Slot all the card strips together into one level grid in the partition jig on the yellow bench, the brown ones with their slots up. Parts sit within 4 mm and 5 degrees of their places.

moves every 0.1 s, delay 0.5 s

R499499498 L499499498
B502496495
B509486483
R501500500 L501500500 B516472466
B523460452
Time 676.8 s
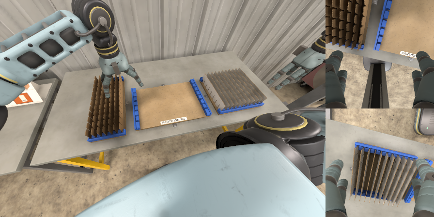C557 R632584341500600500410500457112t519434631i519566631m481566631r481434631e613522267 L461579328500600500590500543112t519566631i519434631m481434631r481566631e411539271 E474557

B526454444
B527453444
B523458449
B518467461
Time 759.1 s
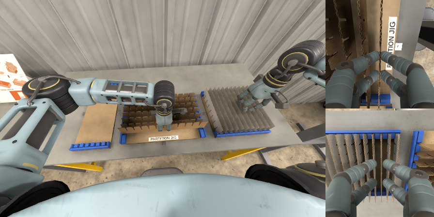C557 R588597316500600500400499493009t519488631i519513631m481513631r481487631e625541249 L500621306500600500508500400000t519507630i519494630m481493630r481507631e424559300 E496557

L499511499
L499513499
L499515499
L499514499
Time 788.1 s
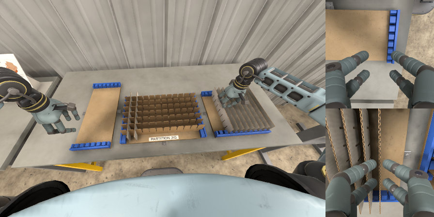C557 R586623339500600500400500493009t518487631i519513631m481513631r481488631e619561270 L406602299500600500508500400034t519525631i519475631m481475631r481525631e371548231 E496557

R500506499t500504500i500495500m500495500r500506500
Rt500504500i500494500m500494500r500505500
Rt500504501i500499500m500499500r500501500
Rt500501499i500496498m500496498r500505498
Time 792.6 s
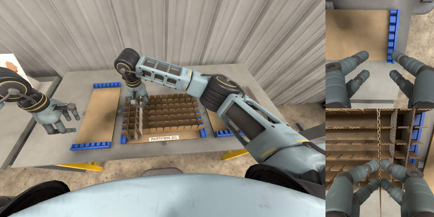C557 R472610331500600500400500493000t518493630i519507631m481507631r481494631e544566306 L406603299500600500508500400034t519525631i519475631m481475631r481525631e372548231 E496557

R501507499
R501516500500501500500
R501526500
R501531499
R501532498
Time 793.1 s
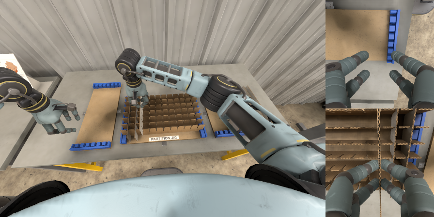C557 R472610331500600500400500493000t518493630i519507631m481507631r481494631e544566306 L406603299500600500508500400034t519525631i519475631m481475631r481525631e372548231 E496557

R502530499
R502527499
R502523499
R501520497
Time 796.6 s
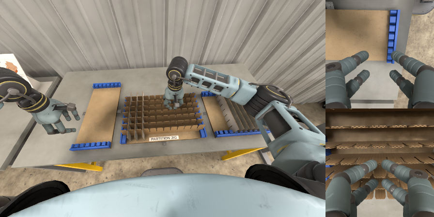C557 R515619334499600501400499494006t518488631i519511630m481511630r481489630e582572301 L406603299500600500508500400034t519525631i519475631m481475631r481525631e371548231 E496557

R570500505500499499500
R570500504
R570500504
R569500504
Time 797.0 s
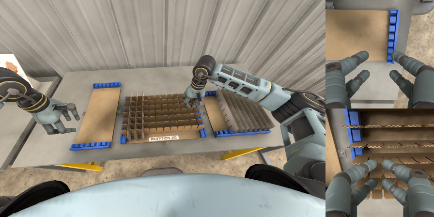C557 R540619336499600500400499494008t518488631i519512631m481512631r481488631e600569291 L406603299500600500508500400034t519525631i519475631m481475631r481525631e371548231 E496557

R565504504
R559508504
R546511503
R533511501
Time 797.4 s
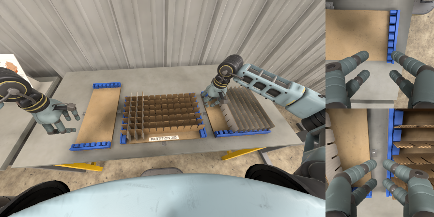C557 R564619337500600500400500493008t518488631i519512631m481512631r481488631e612565280 L406603299500600500508500400034t519525631i519475631m481475631r481525631e371548231 E496557

R517507500
hold
R501500499500500500500
hold
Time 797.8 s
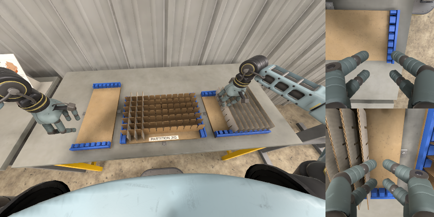C557 R586621339500600500400500493008t518488631i519512631m481512631r481488631e618561270 L406603299500600500508500400034t519525631i519475631m481475631r481525631e371548231 E496557

hold
R500507499
R499514499
R499518499
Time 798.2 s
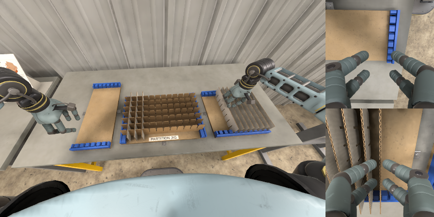C557 R593624339500600500400500493008t518488631i519512631m481512631r481488631e620560268 L406603299500600500508500400034t519525631i519475631m481475631r481525631e371548231 E496557

R500516500t500505500i500495500m500496500r500505500
R501511499
R501506499t500506500r500505500
R500502499t500505500i500495500m500496500r500505500
Rt500501500i500501500m500496501r500501500
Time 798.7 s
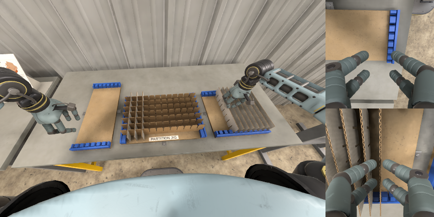C557 R593626339500600500400500493008t518488631i519512631m481512631r481488631e620561268 L406603299500600500508500400034t519525631i519475631m481475631r481525631e371548231 E496557

Rt500505498i500493497m500494498r500507497
Rt500509495i500485492m500487493r500513493
Rt500513493i500479489m500482489r500519489
R500499499i500481490r500518490
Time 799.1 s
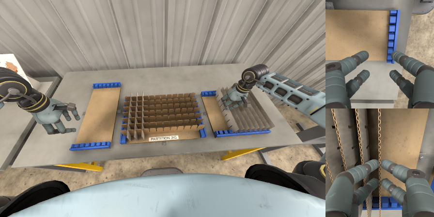C557 R593630339500600500400500493001t518492631i519509631m481509631r481491631e619562268 L406603299500600500508500400034t519525631i519475631m481475631r481525631e371548231 E496557

R500493499
R500485499
R498472499
R494462498
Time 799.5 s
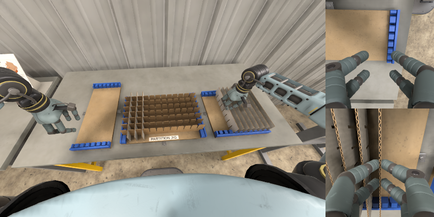C557 R593630339500600500400500493000t518494631i519508631m481508631r481493631e619562269 L406603299500600500508500400034t519525631i519475631m481475631r481525631e371548231 E496557

R482457498
R469458497
R454467496
R445478495e487502524
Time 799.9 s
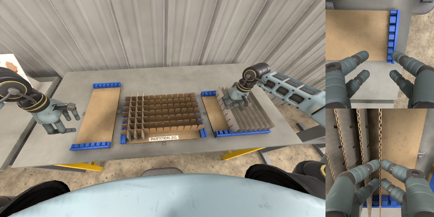C557 R592627339500600500400500493000t518494631i519508631m481507630r481494630e619561268 L406603299500600500508500400034t519525631i519475631m481475631r481525631e371548231 E496557

R438489494
R435495494
R434499493
R434500494
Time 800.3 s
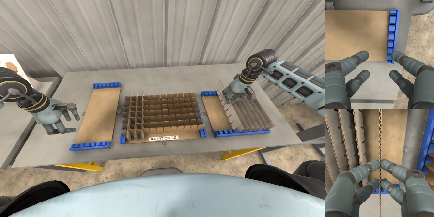C557 R585613339500600500400500493000t518494631i519508631m481507630r481494630e619559269 L406603299500600500508500400034t519525631i519475631m481475631r481525631e371548231 E496557

R435500494
R435500494
R435500493
R435499494
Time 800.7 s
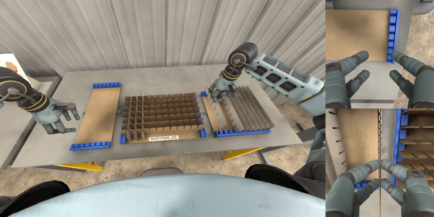C557 R564609337500600500400500493000t518494631i519508631m481507630r481494630e614560278 L406602299500600500508500400034t519525631i519475631m481475631r481525631e371548231 E496557

R435499494
R435499494
R435500493
R435499493
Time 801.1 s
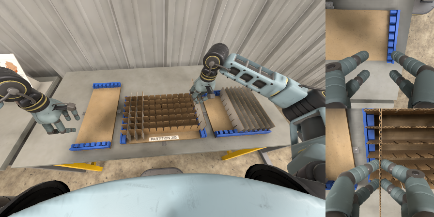C557 R541609336500600500400500493000t518494631i519508631m481507630r481494630e604565289 L406602299500600500508500400034t519525631i519475631m481475631r481525631e371548231 E496557

R436500493
R437500494
R441500494
R448500495
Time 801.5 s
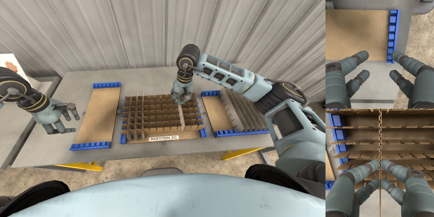C557 R518609334500600499400500493000t518494631i519508631m481507630r481494630e588567300 L406602299500600500508500400034t519525631i519475631m481475631r481525631e371548231 E496557

R460501496
R473503497
R486502498
R495501499
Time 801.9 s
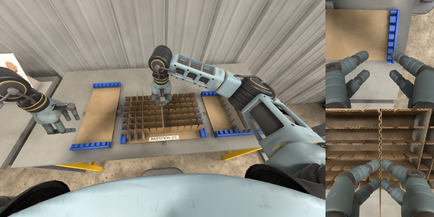C557 R496609332501600499400501493000t518494631i519508631m481507630r481494630e569568306 L406602299500600500508500400034t519525631i519475631m481475631r481525631e371548231 E496557

hold
R501500500501500500500
hold
hold
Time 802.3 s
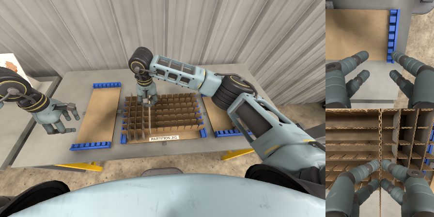C557 R482610331500600499400500493000t518494631i519508631m481507630r481494630e554567307 L406602299500600500508500400034t519525631i519475631m481475631r481525631e372548231 E496557

R502507499
R502516499499500500500
R502525499
R501530499
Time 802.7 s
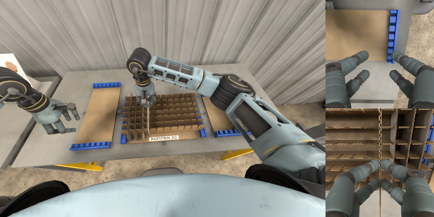C557 R481610331500600500400500493000t518494631i519508631m481507630r481494630e553567307 L406602299500600500508500400034t519525631i519475631m481475631r481525631e371548231 E496557

R501532498
R501531499i500481490r500516492
R501528499
R501523499
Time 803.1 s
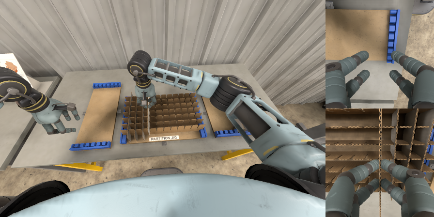C557 R481614332500600500400500493000t518494631i519508631m481507630r481494630e553568307 L406602299500600500508500400034t519525631i519475631m481475631r481525631e372548231 E496557

R501519497
R502515497i500482491m500483491r500518490
hold
hold
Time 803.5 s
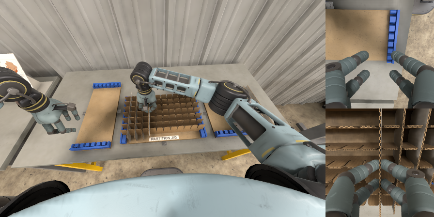C557 R481624332500600499400500493000t518494631i519508630m481507630r481494630e553572305 L406602299500600500508500400034t519525631i519475631m481475631r481525631e371548231 E496557

R501502499
hold
hold
R501501499t500506497i500490496m500491496r500509496
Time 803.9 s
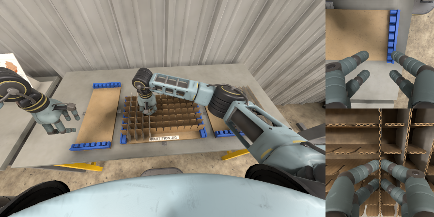C557 R481630332500600499400500493000t518494630i519508630m481507630r481494630e552574304 L406602299500600500508500400034t519525631i519475631m481475631r481525631e372548231 E496557

R501500499t499500500i500501500m500499500r500500501
Rt500498500i500502500m500502500r500498500
Rt500496500i500504500m500504500r500496500
Rt501492500i500507500m500507500r500493500
Rt501492500i500507500m500508500r500492500
Rt500495500i500504500m500504500r500494500
R501498499r500497500
R501494499
R502488499
